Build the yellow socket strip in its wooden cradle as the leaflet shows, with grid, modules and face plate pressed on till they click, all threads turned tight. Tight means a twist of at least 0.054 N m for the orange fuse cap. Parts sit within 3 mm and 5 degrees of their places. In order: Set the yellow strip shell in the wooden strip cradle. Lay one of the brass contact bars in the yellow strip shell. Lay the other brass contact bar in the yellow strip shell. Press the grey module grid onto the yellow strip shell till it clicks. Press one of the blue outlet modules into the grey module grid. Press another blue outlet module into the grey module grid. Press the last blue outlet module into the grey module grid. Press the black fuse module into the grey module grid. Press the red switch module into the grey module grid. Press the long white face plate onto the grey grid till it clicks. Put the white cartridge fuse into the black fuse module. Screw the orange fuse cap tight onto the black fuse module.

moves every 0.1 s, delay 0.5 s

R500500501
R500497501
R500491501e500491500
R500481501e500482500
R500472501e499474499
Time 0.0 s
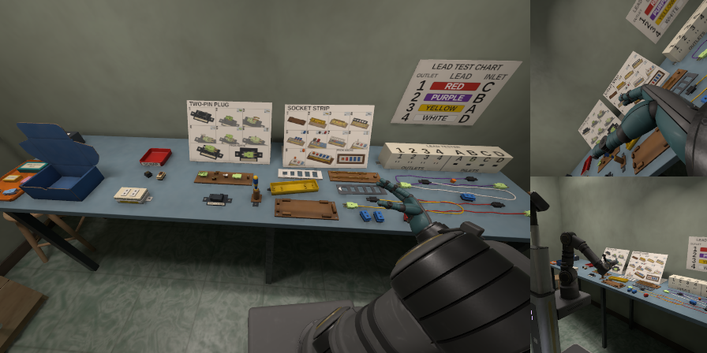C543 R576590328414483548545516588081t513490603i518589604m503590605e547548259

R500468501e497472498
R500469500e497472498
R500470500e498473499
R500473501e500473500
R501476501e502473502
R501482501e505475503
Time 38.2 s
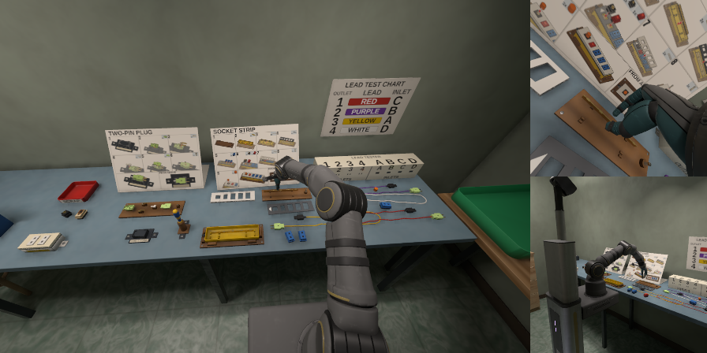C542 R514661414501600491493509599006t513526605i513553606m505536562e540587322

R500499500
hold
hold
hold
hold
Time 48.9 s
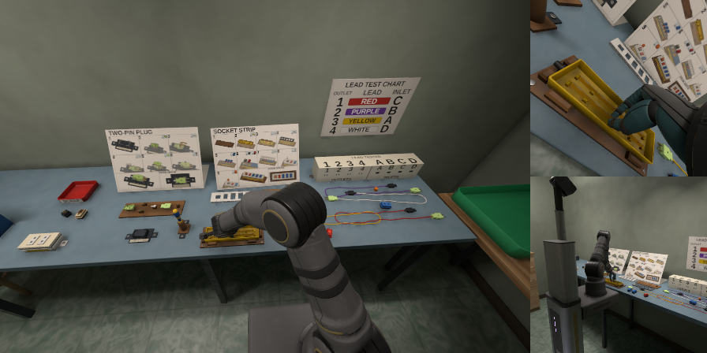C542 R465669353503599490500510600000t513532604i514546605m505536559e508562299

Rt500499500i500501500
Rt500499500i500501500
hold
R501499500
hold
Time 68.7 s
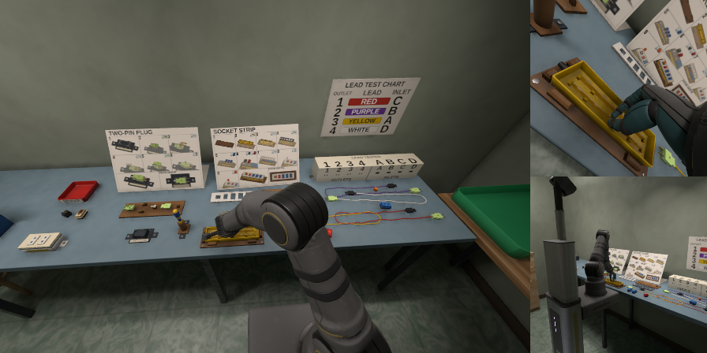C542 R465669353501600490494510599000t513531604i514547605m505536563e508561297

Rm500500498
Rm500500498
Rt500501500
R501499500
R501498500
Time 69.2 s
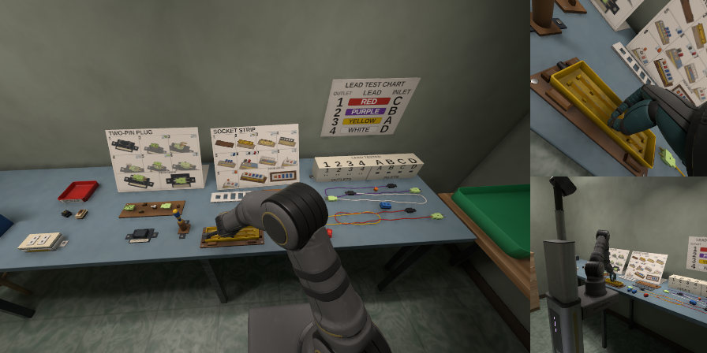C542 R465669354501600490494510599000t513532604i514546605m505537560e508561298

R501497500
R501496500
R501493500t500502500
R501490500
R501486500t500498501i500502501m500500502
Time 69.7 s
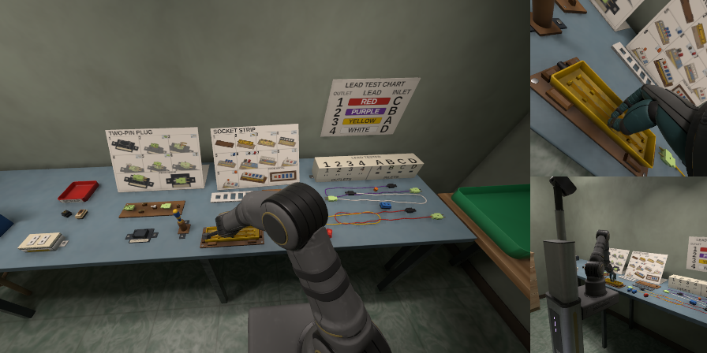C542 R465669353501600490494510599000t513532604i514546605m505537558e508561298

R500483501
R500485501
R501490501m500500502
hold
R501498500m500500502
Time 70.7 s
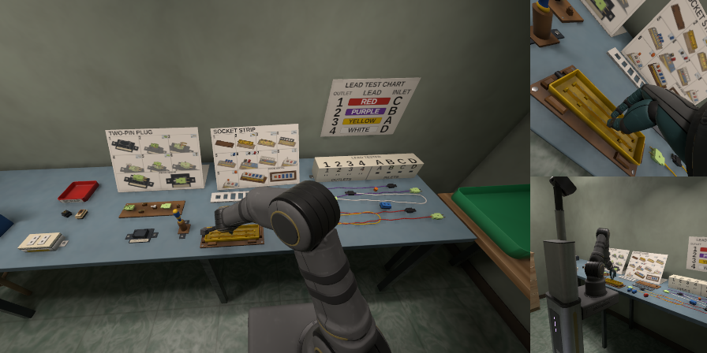C542 R465662354501600490494510599000t513531605i514547606m505537562e512558295

R500514501
R500512501
R501510501
R501508500
R501506500
R501504499
R501502499
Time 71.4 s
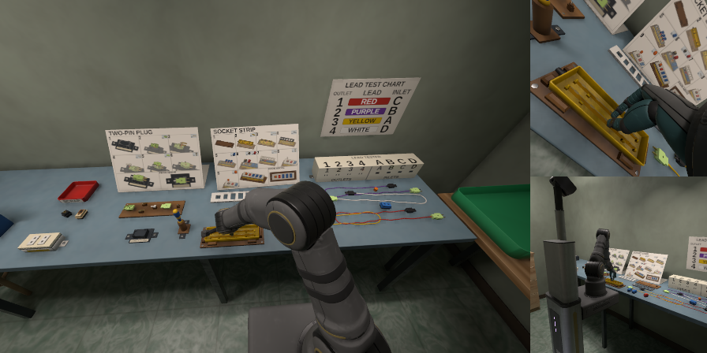C542 R465666354501600490494510599000t513531605i514547606m505537562e510560297

hold
hold
hold
R501499499
hold
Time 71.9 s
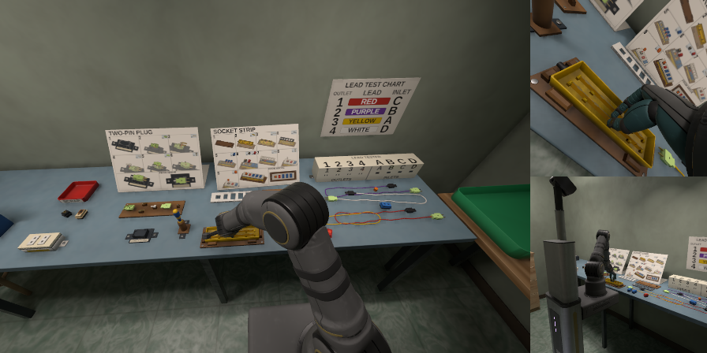C542 R465669353501600490494510599000t513531605i514547606m505537562e509561298

hold
hold
hold
hold
R501500500
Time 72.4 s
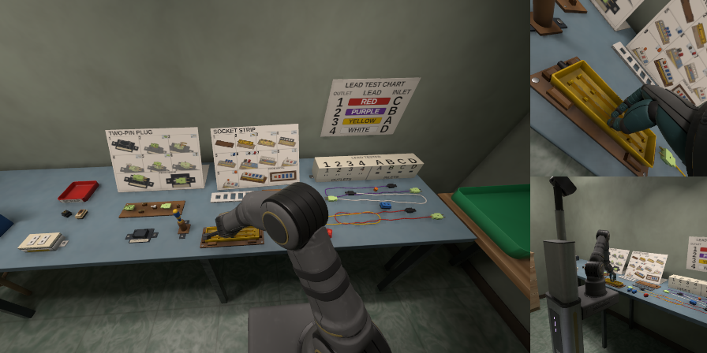C542 R465669353501600490494510599000t513531605i514547606m505537562e508561298

hold
hold
hold
hold
R501499500
hold
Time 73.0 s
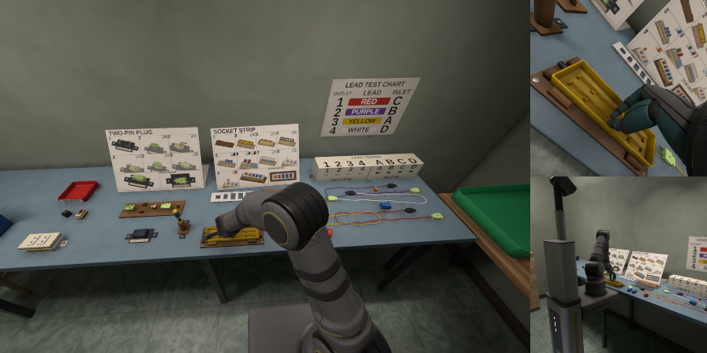C542 R465669353501600490494510599000t513531605i514547606m505537562e508561297

R500498500t499500499
R500497501
R500496501
R501494501
R501492500
R501489500
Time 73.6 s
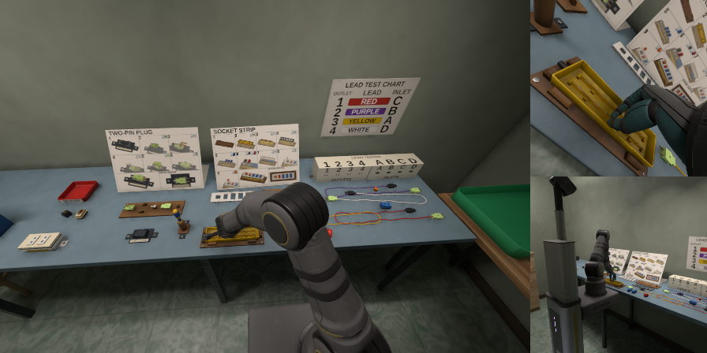C542 R465669353501600490494510599000t513532605i514547606m505537562e509561297

R501485500
R501483500
R501487500
hold
hold
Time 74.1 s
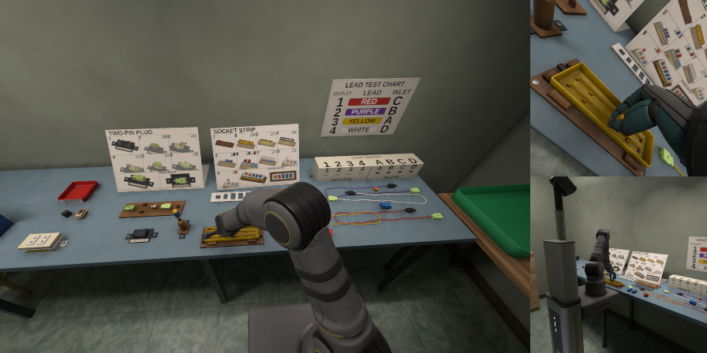C542 R465667353501600490494510599000t512531604i514547606m505537562e510560297

hold
Rt500500501
Rt500495502i499506502m500500504
Rt500483503i500519502m499501516
Rt501475502i501527501m498524537
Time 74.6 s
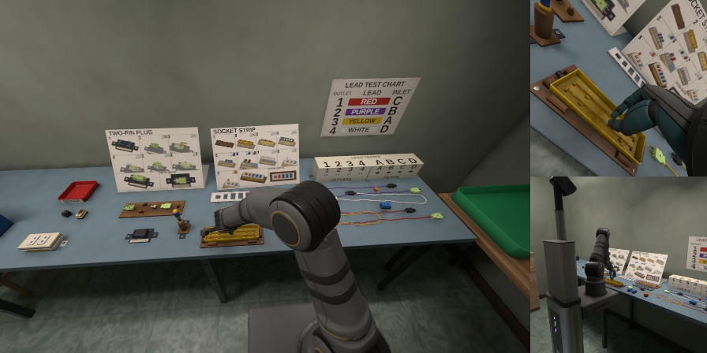C542 R465662353501600490494510599000t512531604i514547606m505537562e512558295

Rt501470499i503530498m498546538
Rt501477498i503524497m499545526
Rt500483497i503514498m500530508
Rt500489498i502507499m500512500
Rt500492498i501504499m500509499
hold
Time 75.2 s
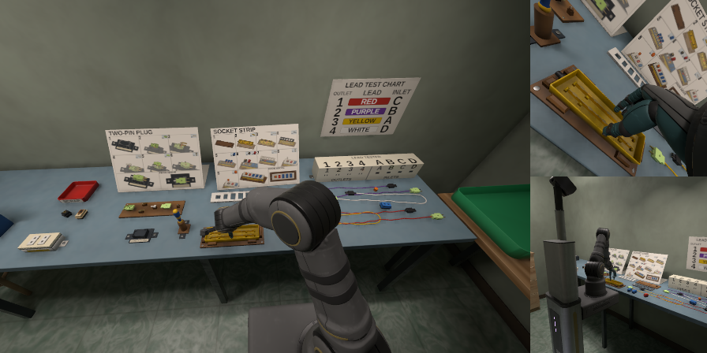C542 R465662353501600490494510599053t513505606i515577607m503564603e512558295

Rm500505500
R502498501t500505501i500496501m500495500
R506496504t500504501m500494500
R515493509t500505501i500495501
R527492517501499500500t500504501m500499500
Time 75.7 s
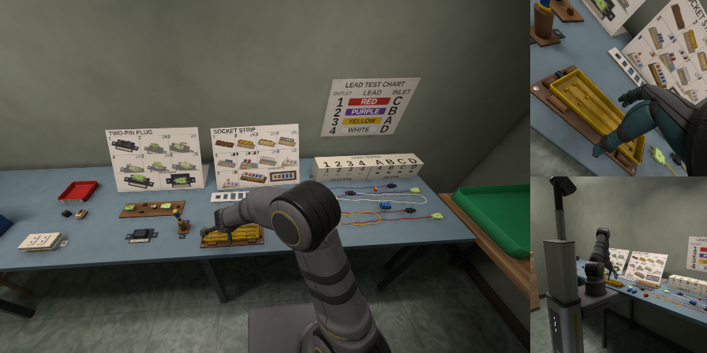C542 R465662353501600490494510599081t513490603i517588604m503588605e512558295

R539493524502499500500t500516502i500491502m500496501
R549496530502499500500t499503500i500498500m500498500e517495500
R555497533502499500500t500513501i500492501m500494500e517497503
R557498535503499501500t500494499i501505499m500500499
R558499535503499500500t500495499i501503499m500501500
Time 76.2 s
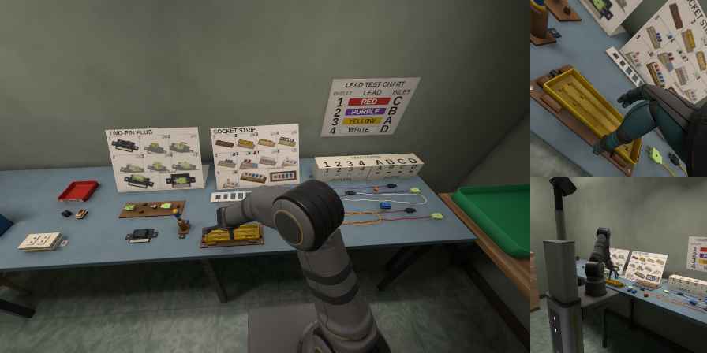C542 R468660355501600491494509599076t513495605i517583606m503583605e514557295

R558500535503499500500m500502500
R559500535503499500500i500500499
R559500535
R558500536503499501500
R555502534
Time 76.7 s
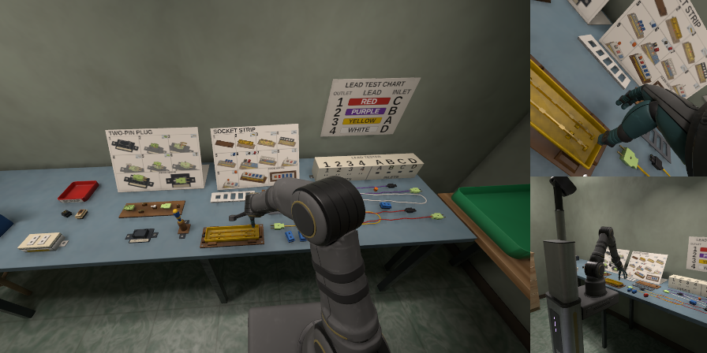C542 R489659368500600494492506600067t513501605i518581606m503580605e521556297

R551506531503498500500
R542513526
R532518519502499500500
R520519513
R512515507
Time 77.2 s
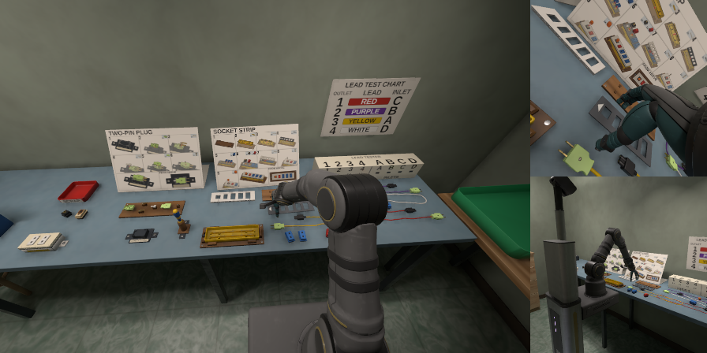C542 R513660383500600498491502600071t513498605i518581605m503581605e535559303

hold
R502504501
hold
hold
hold
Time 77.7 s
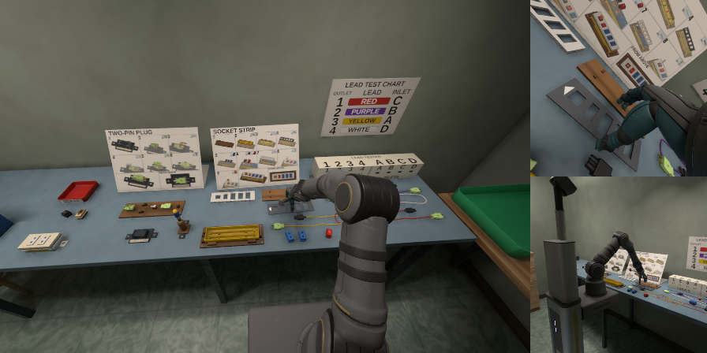C542 R525666390500600500489500599071t513498605i518581605m503581605e542565309

hold
hold
hold
R499499500
hold
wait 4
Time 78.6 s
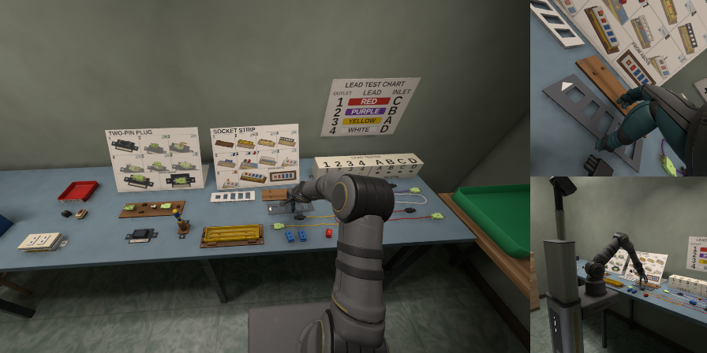C542 R526667391500600500489500599071t513498605i518581605m503581605e541566309

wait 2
R501504500
R501509500
R500514501
R500516501
R500514501
R501510500
hold
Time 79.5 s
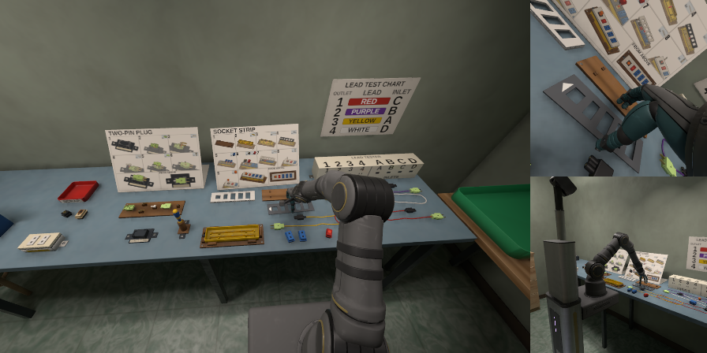C542 R526668391500600500490500599071t513498605i518581605m503581605e540566310

hold
R500501500
hold
hold
Rm500501500
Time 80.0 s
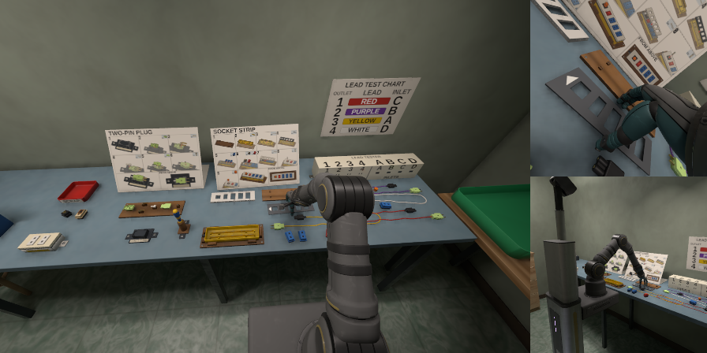C542 R526673391500600500489500599070t513498605i518581605m503580605e534568312

hold
hold
Rm500502500
hold
hold
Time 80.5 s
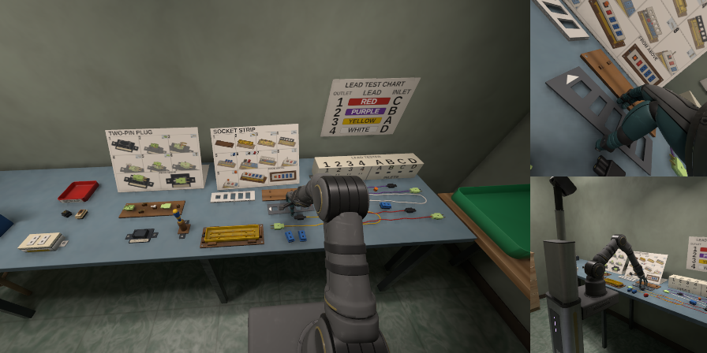C542 R526673391500600500490500599070t513498605i518581605m503580605e533568312

Rt500505500i500494500m500495500
hold
Rm500495500
Rt500504500i500494500m500495500
Rt500504500i500494500m500495500
Rt500504500i500494500m500495500
Rt500499500i500499500m500495500
Rm500495500
Rm500498500
Rt500512500i500493500
Rt501523498i499487499m500496500
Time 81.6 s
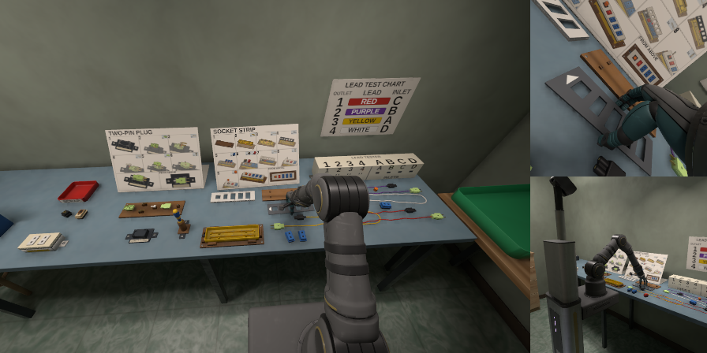C542 R526673391500600500489500599057t513504605i518572605m503574605e533568312

Rt502531496i499482498m500492499
Rt502528496i499481498m500491499
Rt502528495i500480497m500489498
hold
hold
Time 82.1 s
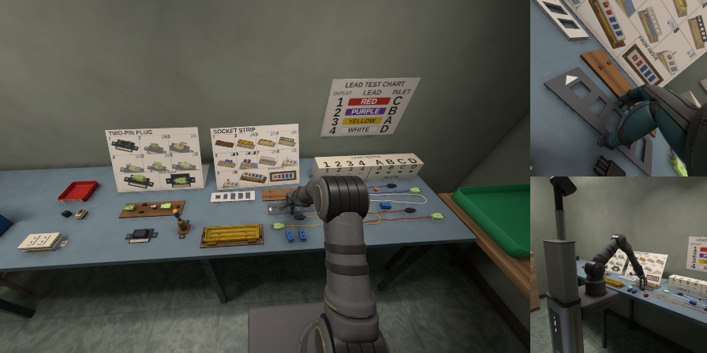C542 R526673391500600500489500599053t513506605i518571605m503572605e533568312

R500497500
R500492500
R498482499
R495473497e522486487
R487467492e512481482
R476468485500500500500e497479479
R464476478
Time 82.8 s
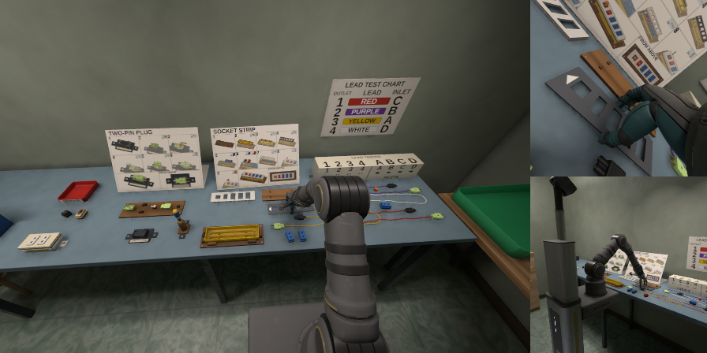C542 R525672391500600500490500599052t513506605i518570605m503571605e534568312

R454485473500501500500
R448493470
R445497468
R444498467500501500500e449493475
R444499467500502500500e456495475
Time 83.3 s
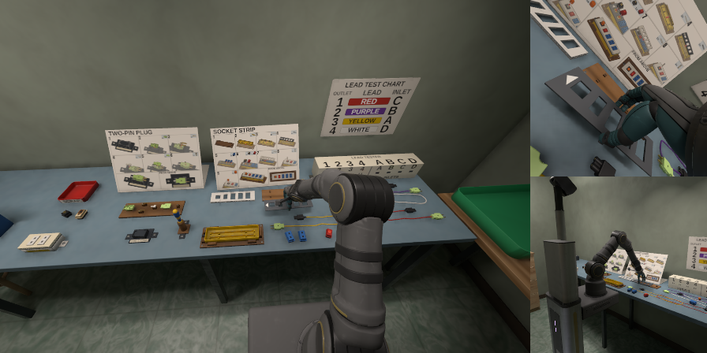C542 R519661387500600500490500599052t513506605i518570605m503571605e537561305

R443499467
R443500467
R444500467500501500500
R445500467
R448501469
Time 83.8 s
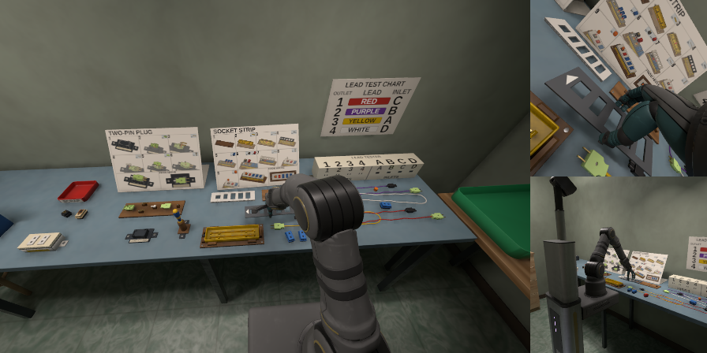C542 R495659373500600500492500600052t513506605i518570605m503571605e517556296

R453503472500501501500
R465504479
R477504486
R489503493
hold
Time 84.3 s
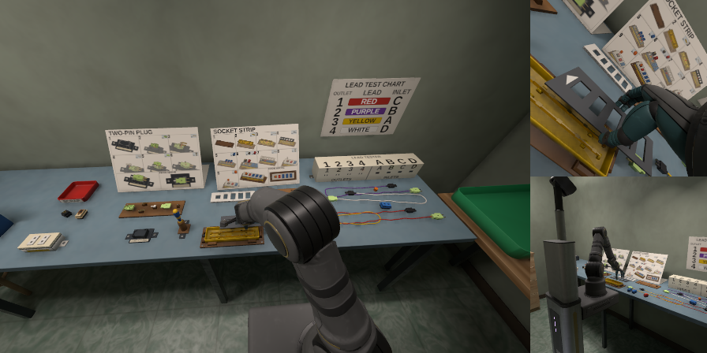C542 R474660361500600500493500600052t513506605i518570605m503571605e508556289

R499500500
hold
hold
hold
hold
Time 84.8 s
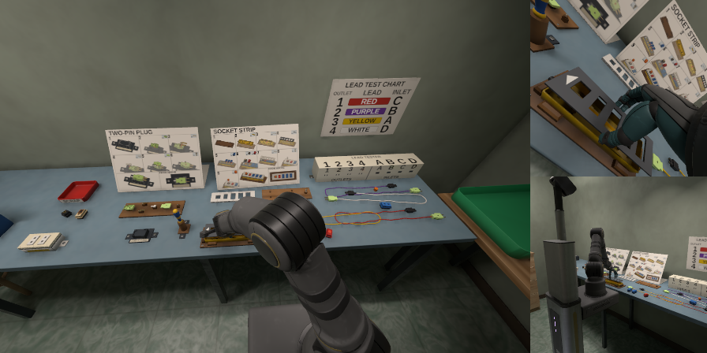C542 R464661355500600500494500600052t513506605i518570605m503571605e504557288

hold
hold
R502500501
hold
hold
R501499500
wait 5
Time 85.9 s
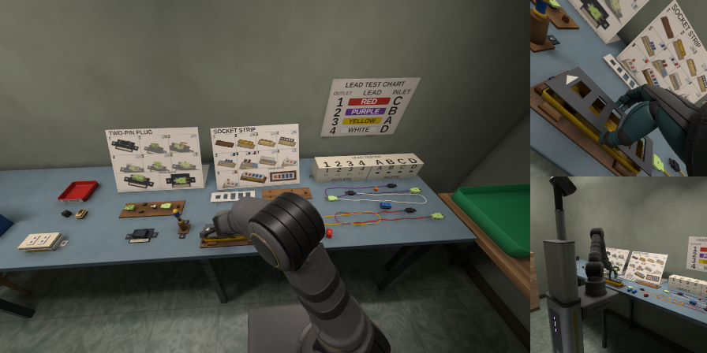C542 R464661355500600500494500600052t513506605i518570605m503571605e504558288

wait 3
R501502501
R501504501
R501507501
R501509501e491505499
R501509501
R500508500
R500506500
R501504500
hold
hold
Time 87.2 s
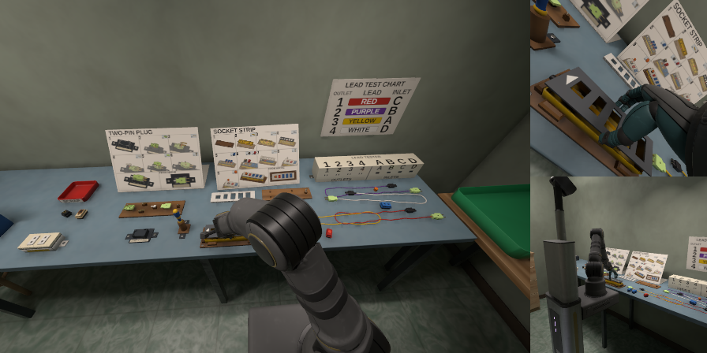C542 R464664355500600500494500600052t513506605i518570605m503571605e502559289

hold
R501500500t500522497i499485498m501492499
Rt500507500i500495500m500497500
Rt500499500i500501500m500501500
Rt500499500i500502500
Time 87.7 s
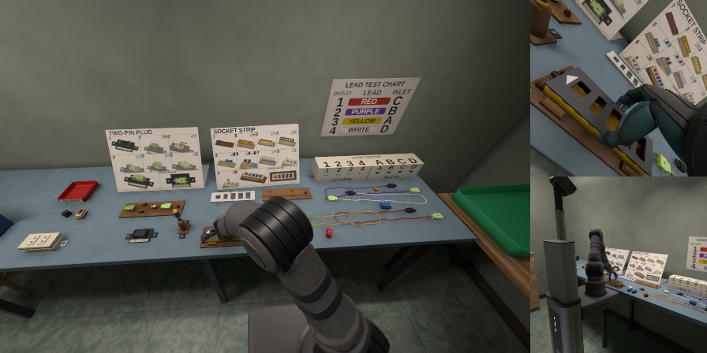C542 R464666355500600500494500600052t513506605i518570605m503571605e501560289

Rt500499500i500502500m500502500
Rt500498500i500502500m500503500
Rt500495500i500506500m500506500
Ri500506500
Rt500497500
hold
R501499501t500501500
R501496501
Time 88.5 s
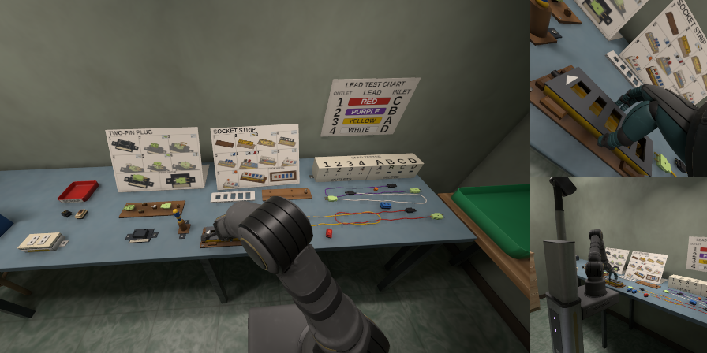C542 R464666355500600500494500600061t513502604i518574605m503575605e500560289

R501493500
R501490500
R501490500
hold
hold
hold
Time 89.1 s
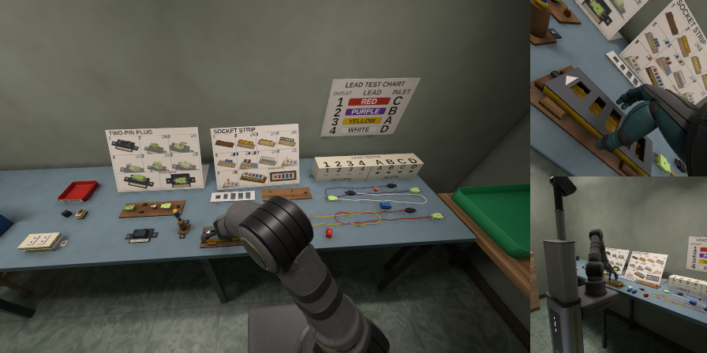C542 R464665356500600500494500600067t513500604i518579605m503578605e501560289

hold
Rt500506500i500494500m500494500
Rt500512500i500489500m500488500
Rt500512500i500488500m500488500
Rt500501500i500499500m500499500
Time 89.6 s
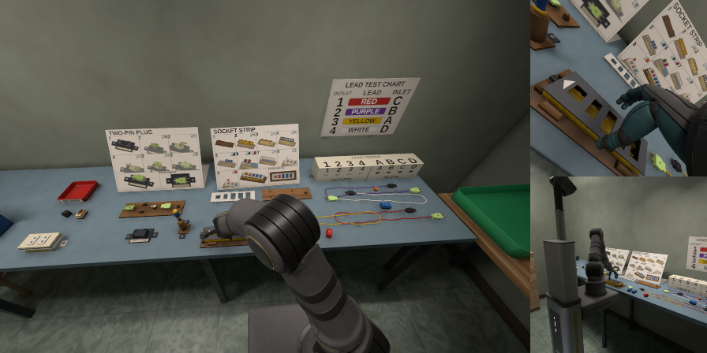C542 R464663355500600500494500600066t513500604i518579605m503578605e503558288

Rt501515498i499491499m500496499
Rt500501500i500498500m500498500
Rt500504500i500495500m500495500
Rt500508499i500494499
Rt502528492i499481496m500492498
Rt500505500i500496500m500498500
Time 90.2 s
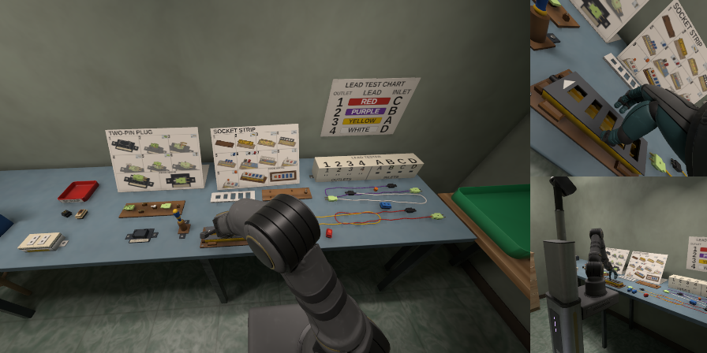C542 R464663355500600500494500600041t513514604i518566605m503568605e503558288

R501500500t499492501i500506501m500501500
R501503500m500503501
R501506500m500502501
R501510500
R501512500
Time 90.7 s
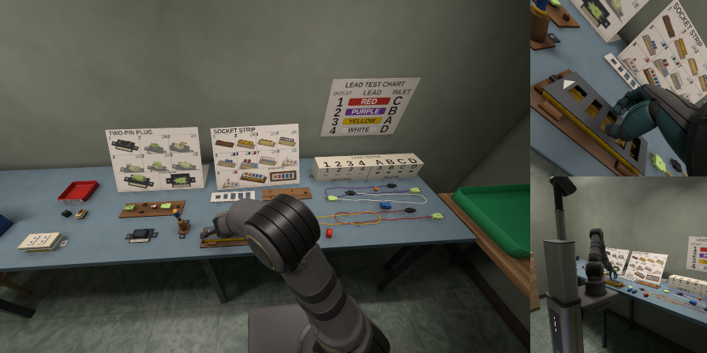C542 R464663355500600500494500600016t514529602i517555604m503561604e503558288

R501515500
R501517500t501499501
R501518500t501499501
R501515500i501501501
R500501502500500500500t501498501m500501501
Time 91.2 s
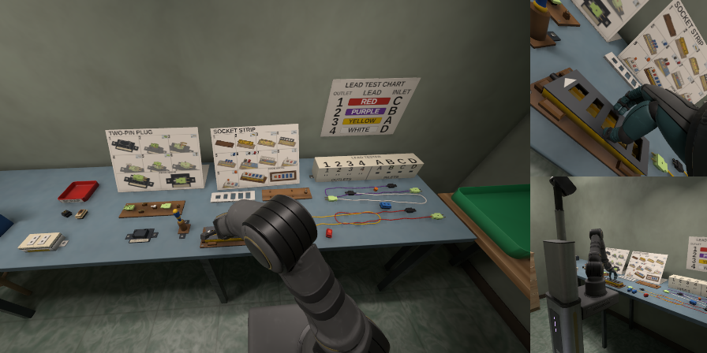C542 R464664355499600501494499600035t512516604i517564605m503564605e502559289

hold
Rt501497501
Rt501498501i500503500m500502501
hold
hold
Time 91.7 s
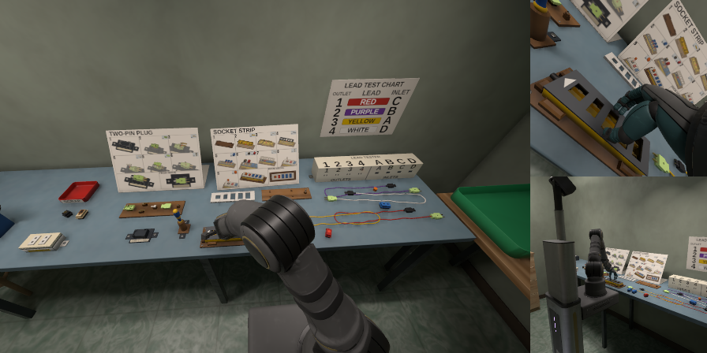C543 R466669361498600501493499600035t512516604i518564605m503564605e504564295

R500501501i500499500
R500500501t502498500i500499500
R500499501
R501496500
R501490499m501502500
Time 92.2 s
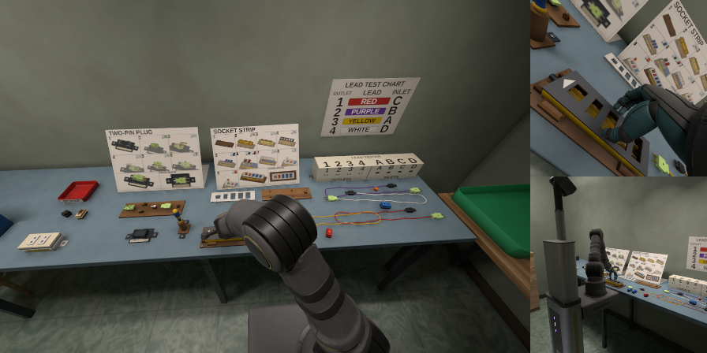C542 R464664356498600501494499600038t512514605i518565606m503564606e502559289

R501484499499500499500t500501500m500500499
R501481498t499501500
R501484499
R501490499
hold
Rt500501500
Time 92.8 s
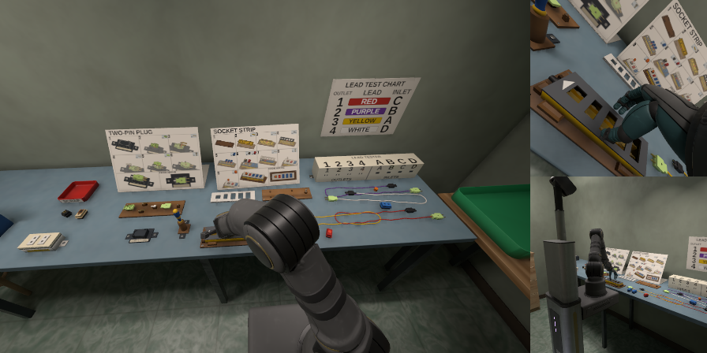C542 R464662356499600501494499600040t514513605i518565606m504566606e504558288

hold
hold
hold
hold
hold
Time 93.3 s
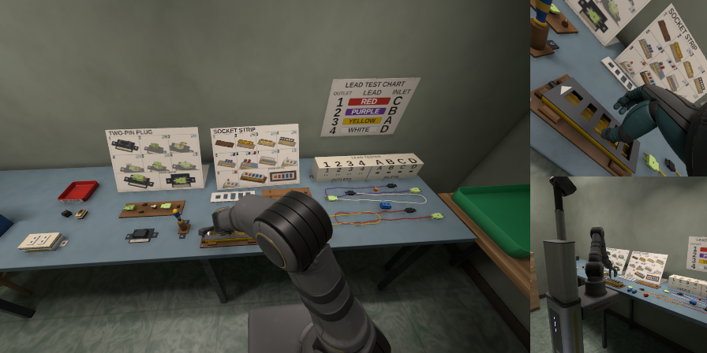C542 R464658355500600500493500600038t513514605i518565606m503565605e506556287

Rt500499500i500501500m500499500
Rt500494501i499507501m500492497
Rt499485501i497516501m501477482
Rt500479499i496521499m501475469
Rt500481497i496517497m501481464
Ri498509497m500493474
Ri498504498m501498487
Rm501499495
hold
Rm500500499
hold
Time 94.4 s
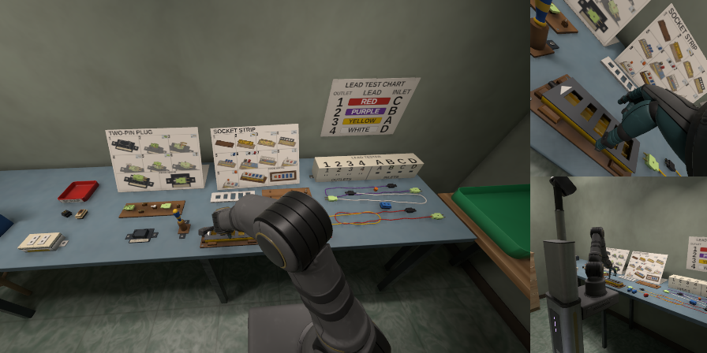C542 R464658355500600500493500600056t513493604i514587605m504538571e506556287

Rt500502501i500498501
R504497500500500501500t500511502i500487502
R509493500500500502500t500517502i500482502
R522490501499499506500t500514501
R538489501499497510500t500510500i500496500
R544491501498496511500t500498500i500499500
R540496499498496510500t500510499i501487499m500500499
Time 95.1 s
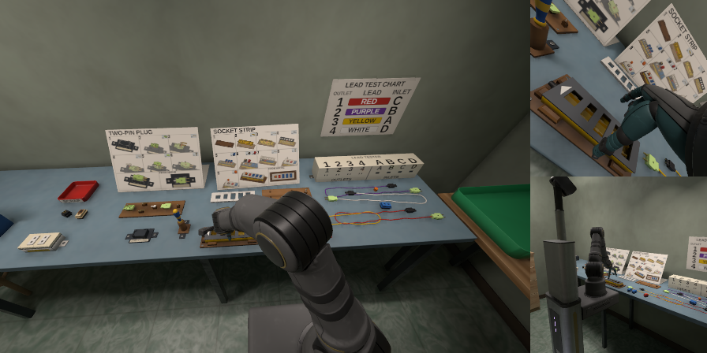C542 R464658355499600500493500600057t513492604i513586604m505537562e506556287

R531500498497497508500t500501500i500498500m501500500e517493498
R525502498498498506500t500501499m500500501e525495506
R524502499498498506500t500498500m500500501e536496513
R524500501499498506500
R523499501499498506500
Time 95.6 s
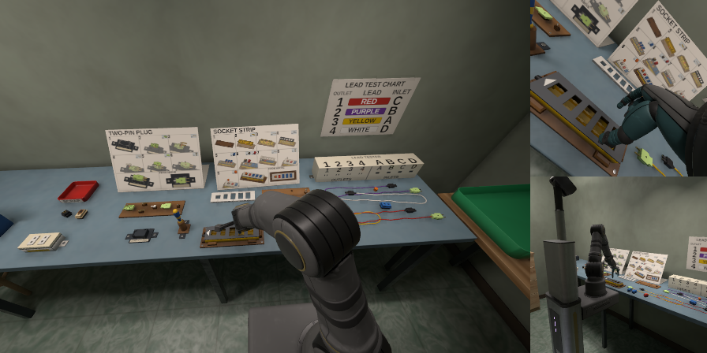C542 R476654356488599499490500599035t513505605i513570606m505537562e514551283

R526499501499497507500
R528499501499497508500
R531499501499497509500
R532498501499497509500
R536498501499497510500
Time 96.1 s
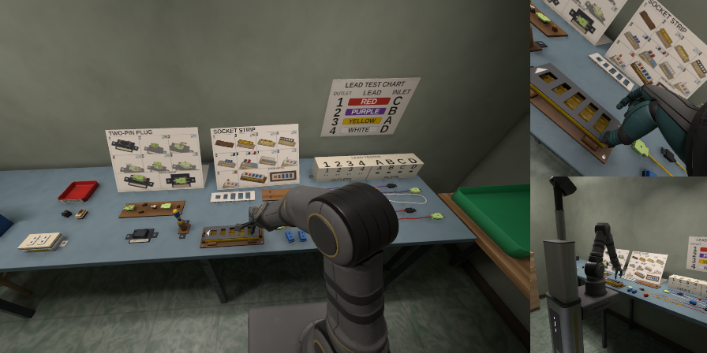C542 R486655355480598496487502599033t513508605i513570606m505537563e527549287

R545499501498496512500
R555499502498495515500
R563500502498495517500
R565503502498495517500
R556512501498496515500
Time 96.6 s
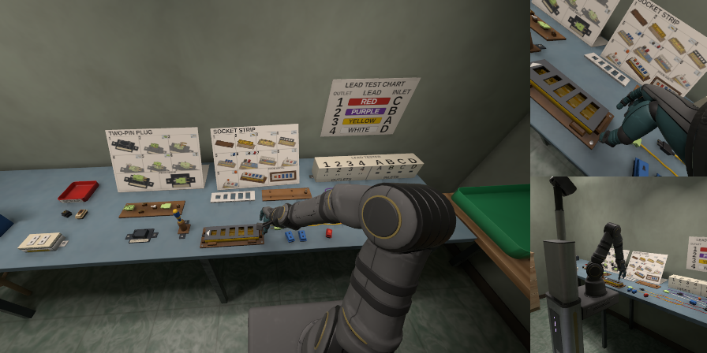C542 R499655354468594492482502598033t513508605i513571606m505537563e549552290

R544520500498496512500
R529522500
R518519500498498504500
R508512500
R503507500499500501500
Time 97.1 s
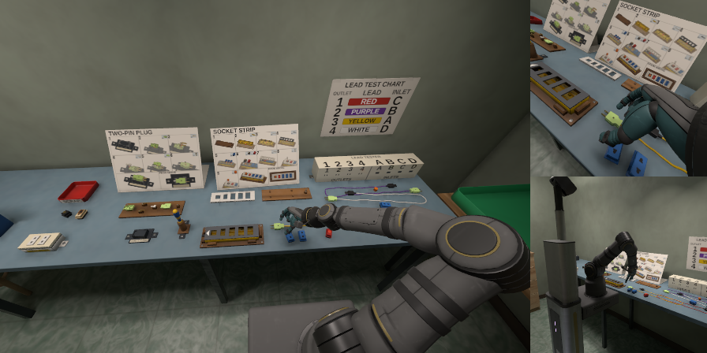C542 R521656354449585487475500597033t513508605i513571606m505537563e582570281

hold
hold
hold
hold
R500499501
